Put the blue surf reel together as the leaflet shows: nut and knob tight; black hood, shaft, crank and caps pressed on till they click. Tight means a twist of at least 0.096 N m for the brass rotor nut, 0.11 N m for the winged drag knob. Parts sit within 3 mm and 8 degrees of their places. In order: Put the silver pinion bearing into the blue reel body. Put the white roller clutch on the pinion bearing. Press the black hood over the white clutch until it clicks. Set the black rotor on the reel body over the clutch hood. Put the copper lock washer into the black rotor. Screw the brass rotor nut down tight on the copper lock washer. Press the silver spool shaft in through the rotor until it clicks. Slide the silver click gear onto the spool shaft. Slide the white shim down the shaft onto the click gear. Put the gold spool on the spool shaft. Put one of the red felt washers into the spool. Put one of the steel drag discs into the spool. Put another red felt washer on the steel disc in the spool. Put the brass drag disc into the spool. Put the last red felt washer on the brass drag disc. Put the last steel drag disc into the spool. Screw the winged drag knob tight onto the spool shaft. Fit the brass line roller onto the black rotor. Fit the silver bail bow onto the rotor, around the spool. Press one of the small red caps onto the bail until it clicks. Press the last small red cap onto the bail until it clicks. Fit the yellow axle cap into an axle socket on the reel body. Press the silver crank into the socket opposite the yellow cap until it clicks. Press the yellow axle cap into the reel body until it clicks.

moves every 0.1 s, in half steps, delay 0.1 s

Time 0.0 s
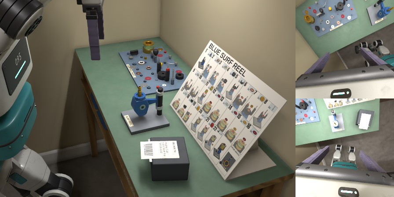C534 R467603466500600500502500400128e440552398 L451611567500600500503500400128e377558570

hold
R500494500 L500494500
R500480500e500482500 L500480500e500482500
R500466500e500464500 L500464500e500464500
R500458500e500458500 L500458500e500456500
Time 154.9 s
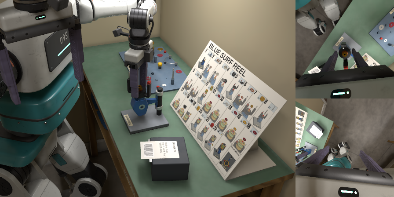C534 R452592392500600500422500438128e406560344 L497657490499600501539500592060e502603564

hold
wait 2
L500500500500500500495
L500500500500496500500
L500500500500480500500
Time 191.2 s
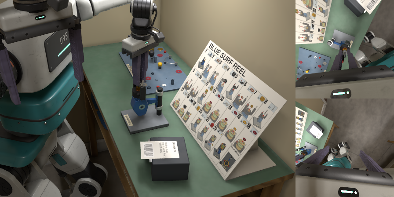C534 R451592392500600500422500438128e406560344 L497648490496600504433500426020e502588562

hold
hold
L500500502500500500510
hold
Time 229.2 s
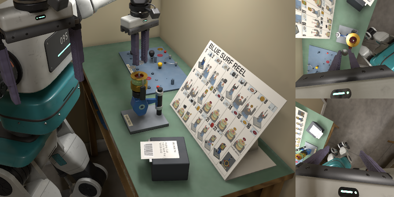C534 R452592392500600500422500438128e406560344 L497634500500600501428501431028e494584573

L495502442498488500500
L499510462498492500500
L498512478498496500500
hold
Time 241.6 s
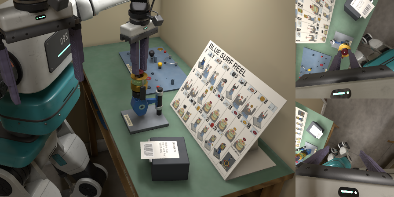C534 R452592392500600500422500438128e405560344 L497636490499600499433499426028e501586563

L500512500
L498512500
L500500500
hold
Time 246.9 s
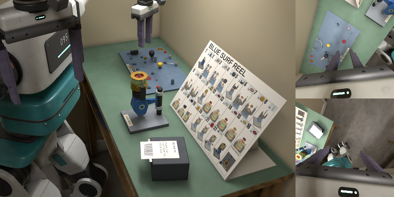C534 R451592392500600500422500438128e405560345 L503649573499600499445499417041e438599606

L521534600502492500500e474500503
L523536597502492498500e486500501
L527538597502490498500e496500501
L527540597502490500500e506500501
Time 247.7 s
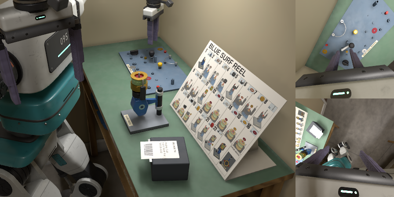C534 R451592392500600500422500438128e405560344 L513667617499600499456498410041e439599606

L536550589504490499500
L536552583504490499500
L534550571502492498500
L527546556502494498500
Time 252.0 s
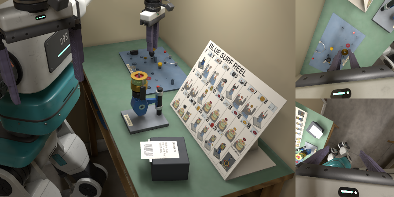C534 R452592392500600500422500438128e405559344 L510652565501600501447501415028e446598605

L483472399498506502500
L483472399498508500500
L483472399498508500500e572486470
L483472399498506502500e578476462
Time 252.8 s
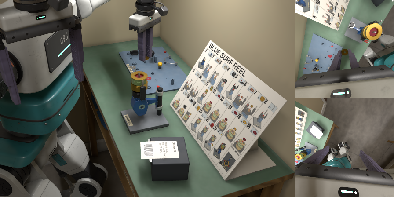C534 R452592392500600500422500438128e405560344 L501639517500600501438501422028e483591587

L483476403498506500500e569474426
L484482407498508500500e559470423
L486490419498506500500e547480430
L488496437498504500500e534488443
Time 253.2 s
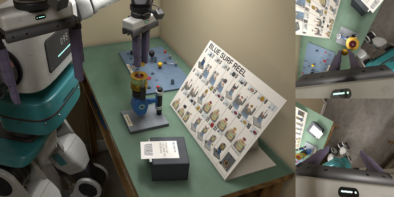C534 R452592392500600500422500438128e405559344 L497635497500600501434501425028e497585570

L494502456
L497508472498502500500
L497506486
hold
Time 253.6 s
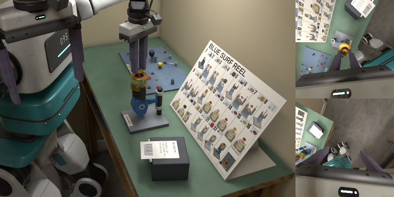C534 R452592392500600500422500438128e405560344 L496636490500600500433500426028e500584563

hold
hold
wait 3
L502502500
L504504499
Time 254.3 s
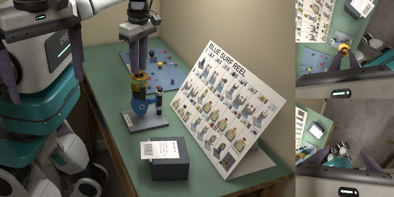C534 R452592392500600500422500438128e405560344 L496636490500600500433500426028e500584564

L504508499
L502510500
L500512500
L500512500
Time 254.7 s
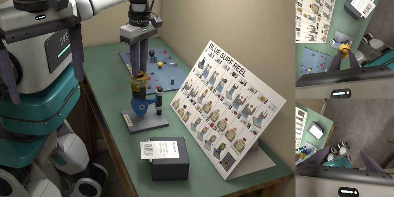C534 R452592392500600500422500438128e405560344 L497638490500600500433500426028e500586564

L500510500
L500506500
L500504500
hold
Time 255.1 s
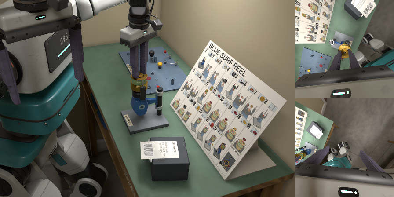C534 R452592392500600500422500438128e405560344 L497640490500600500433500426028e500586564

hold
L500500500500500500510
L500500500500500500509
hold
hold
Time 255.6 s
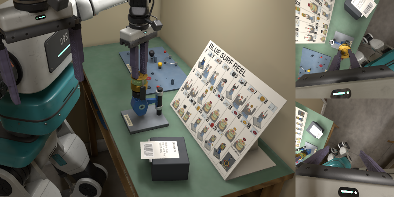C534 R452592392500600500422500438128e405560344 L497640490500600500433500426038e500586564

hold
L501488504500502500500
L500470508500504500500
L503466526500506500500
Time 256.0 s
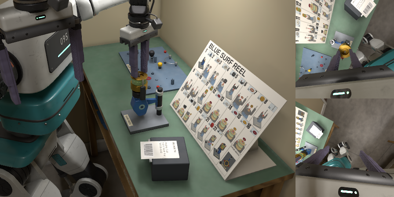C534 R452592392500600500422500438128e405560344 L497637491500600500432500427037e500585564

L506474552500508500500
L508492574500512500500
L511510588502516500505
L510526594502516500500
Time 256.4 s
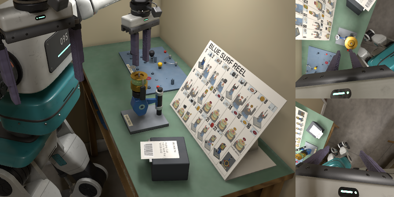C534 R452592392500600500422500438128e405560344 L499635506500600500425500433037e491588578

L510536594500516500500
L509544590500516500500
L508552584502516500500
L509558580502516500500
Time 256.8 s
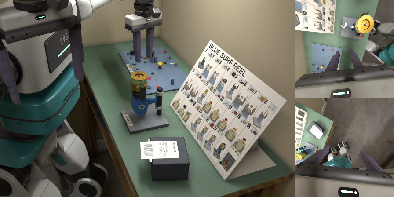C534 R452592392500600500422500438128e405560344 L501644526500600499418500443042e474596594

L509560580502516500500
L509564576502516500500
L508568574502516500500
L510568571500516500500
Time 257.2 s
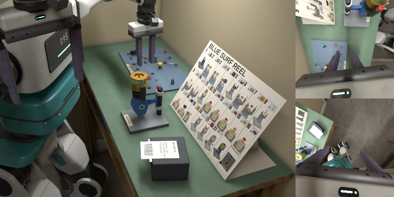C534 R452592392500600500422500438128e405560344 L503657541499600500412499453042e461599601

L509570568500516498500
L506572564502516498500
L506570562502514500500
L506562554500512500500
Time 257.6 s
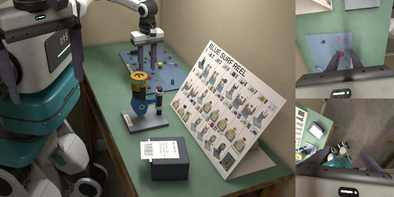C534 R451592392500600500422500438128e405560344 L504673556499600500407499464042e449599605

L506550544500510498500
L504536532502508498500
L502524522502506500500
L502514512
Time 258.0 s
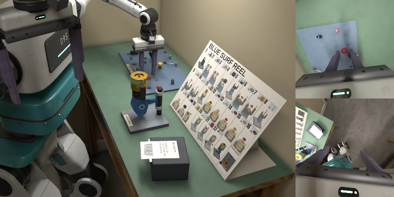C534 R452592392500600500422500438128e405560344 L506684566499600500404500471042e445598606

L501506504
hold
hold
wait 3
L500512500500500498500
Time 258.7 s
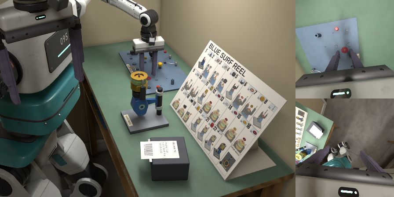C534 R452592392500600500422500438128e405560344 L506685566500600500404500472042e445598606

L500522498498500498500
L498516498
hold
hold
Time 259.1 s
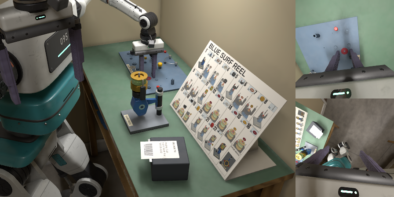C534 R452592392500600500422500438128e405560344 L505688566500600499404500472042e445598605

L500502500500500500460
L500502500500500500460
L500502500500500500460
L500502500500500500460
hold
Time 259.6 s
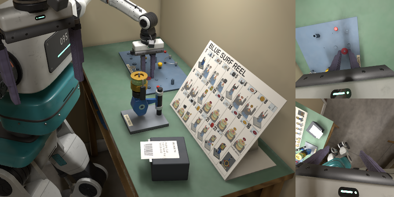C534 R451592392500600500422500438128e405560344 L506688566500600500404500472028e445598605

hold
L500498500
L499478496500498500500
L499452486500494500500e493502503
L495432466500488500500e502504502
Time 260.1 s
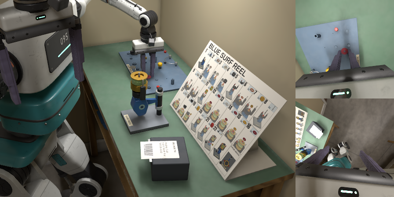C534 R452592392500600500422500438128e405560344 L505684565500600500405500470028e445598606

L492424451500486502500e516504499
L492422438500484502500e531504494
L490424429500482502500
L489426425500484502500
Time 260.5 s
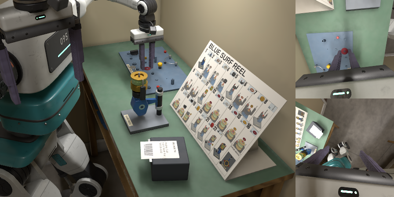C534 R452592392500600500422500438128e405560344 L503665552500600500409500458028e450599604

L489430423500484500500
L490434418498482500500
L490438414498482502500
L489440412500484502500e587476457
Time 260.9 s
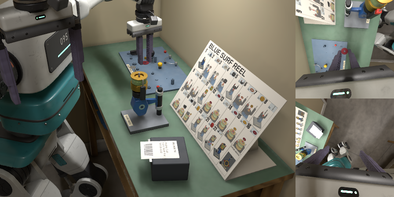C534 R451592392500600500422500438128e405560344 L501651536501600500415501447028e462598601

L489444412500484500500e586472449
L486448409498482500500e584468437
L486454407498482502500
L488464407498484502500
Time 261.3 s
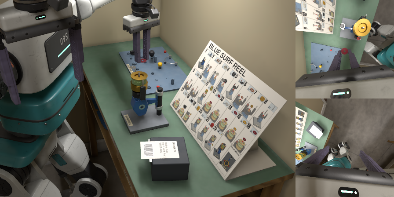C534 R452591392500600500422500438128e405559344 L498638513500600501424501435028e486590584

L488474407498484500500
L490486418498486500500
L491498434498488500500
L493508454498492500500
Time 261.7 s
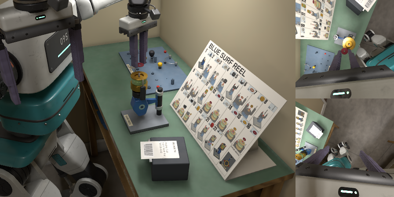C534 R452592392500600500422500438128e405560344 L496634495500600501431500427028e498585568

L497510472498496498500
L499508486
hold
hold
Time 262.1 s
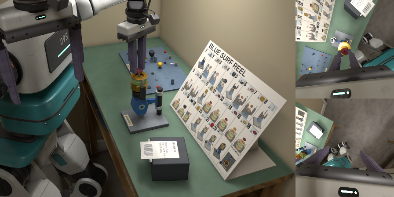C534 R452592392500600500422500438128e405560344 L495636491500600500433500426028e500585564

hold
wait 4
L504500497500498502500
L504502497
L502506500
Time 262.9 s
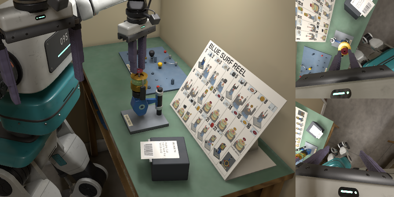C534 R452592392500600500422500438128e405560344 L496636491499600500433500426028e500586564

L500508500
L500508500
L500510500
L500512500
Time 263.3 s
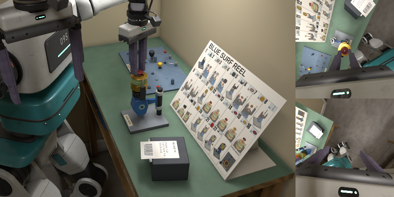C534 R452592392500600500422500438128e405560344 L496637491499600500433500426028e500586564

L500512500
L500508500
hold
hold
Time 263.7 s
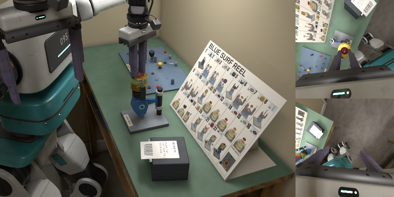C534 R452592392500600500422500438128e405560344 L496640491499600500433500426028e500587564

L500500500500500500510
L500500500500500500509
hold
hold
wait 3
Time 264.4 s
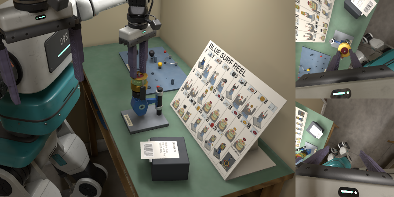C534 R452592392500600500422500438128e405560344 L496640491499600500433500426037e500587565

L501488504500502500500
L504472509500504500500
L510470531500506500500
L515484558500510500500
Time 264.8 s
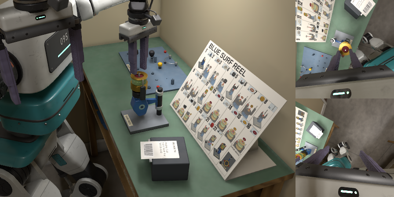C534 R452592392500600500422500438128e405560344 L497635494499600500431500428037e499586567

L518500580500514500500e454514570
L518514594502516500500e440518581
L515524601502518500500
L510532602500518500504
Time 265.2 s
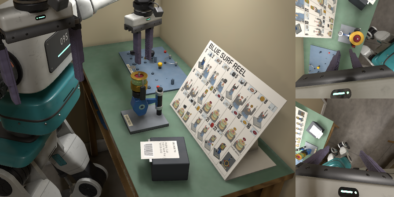C534 R452592392500600500422500438128e405560344 L501637514500600500423500437037e485591585

L505536601500518500500
L499542598502518500500
L496546596502518500500
L492548595502518500500
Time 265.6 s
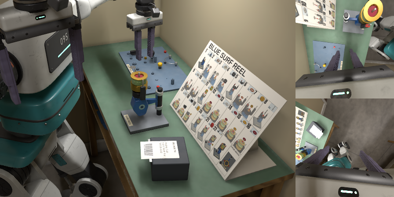C534 R452592392500600500422500438128e405560344 L501645534499600499416499446041e470596597

L488550594502518500500
L485552592502518500500
L483554589502518500500
L480556587500518500500
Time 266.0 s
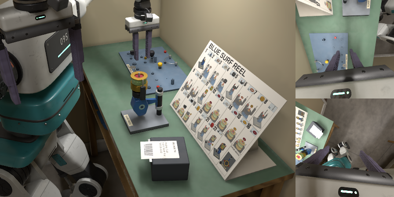C534 R452592392500600500422500438128e405560344 L498659557499600500408499460041e442598606

L478558586500518498500e413498505
L476560584502518498500e424498498
L475560582502518498500e432496497
L472560579502516500500
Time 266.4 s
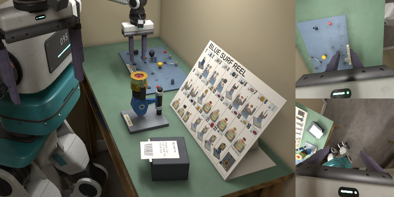C534 R452591392500600500422500438128e405559344 L493672576500600500404500473041e424597606

L476554566500514500500
L480546555500512500500
L488534541502510500500
L491524528502506500500
